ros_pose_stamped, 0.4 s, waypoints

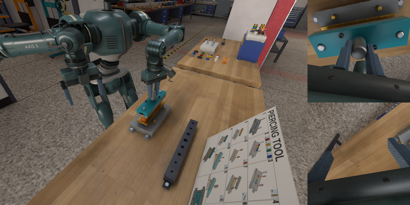R 338 -346 203, 0 1 -100, 17 98 1, 104. L 458 -90 158, 0 0 -100, -16 -99 0, 26. Base. Camera 829 -537 549, -50 62 -61, 75 66 6
right_pose: {position: {x: 0.3381, y: -0.3457, z: 0.2033}, orientation: {x: -0.088, y: -0.996, z: -0.005, w: 0.002}}
right_gripper: {position: 0.1044}
left_pose: {position: {x: 0.4583, y: -0.0898, z: 0.1582}, orientation: {x: -0.997, y: 0.080, z: -0.001, w: 0.000}}
left_gripper: {position: 0.0258}
base: {forward: 0.0000, left: 0.0000, turn_left: 0.000}

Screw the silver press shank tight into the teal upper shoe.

right_pose: {position: {x: 0.3381, y: -0.3459, z: 0.2033}, orientation: {x: -0.087, y: -0.996, z: -0.005, w: 0.002}}
left_pose: {position: {x: 0.4583, y: -0.0899, z: 0.1582}, orientation: {x: -0.859, y: 0.513, z: 0.001, w: 0.004}}
left_gripper: {position: 0.0159}
